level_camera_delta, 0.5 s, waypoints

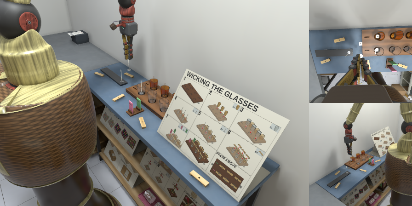R -129 467 1120, -1 100 1, 61 1 -79, 1. Camera 666, 0 57 82, 100 -1 0

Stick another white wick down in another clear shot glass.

R610511366499500499499
